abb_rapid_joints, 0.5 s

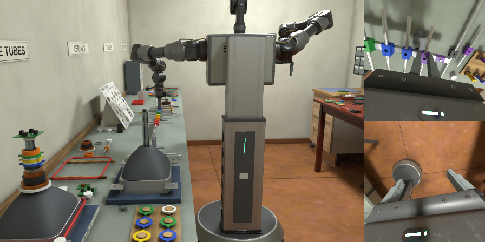R joints 136 53 -128 132 -73 20 156, 398 -358 313, 0 -1 -100, 11 -99 1, 110. L joints 89 61 -111 97 -68 -4 36, 464 472 92, 0 1 -100, 100 1 0, 17. Torso joints 757. Base. Camera -1772 338 516, 97 -1 -23, -1 -100 -2
T_ROB_R: MoveAbsJ [135.8,52.6,-128.0,131.7,-73.3,19.6,156.4], vmax, fine, tool0;
T_ROB_R: g_MoveTo 110.0;
T_ROB_L: MoveAbsJ [88.8,61.3,-111.3,97.3,-68.2,-3.6,36.1], vmax, fine, tool0;
T_ROB_L: g_MoveTo 16.7;
Set_torso [756.8];
Set_base [0.0,0.0,0.0];

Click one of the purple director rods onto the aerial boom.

T_ROB_R: MoveAbsJ [135.5,52.0,-127.9,131.1,-73.2,19.7,156.3], vmax, fine, tool0;
T_ROB_L: MoveAbsJ [86.9,60.5,-111.5,95.4,-66.4,-3.8,34.9], vmax, fine, tool0;
T_ROB_L: g_MoveTo 0.0;
Set_base [0.1,0.0,0.0];
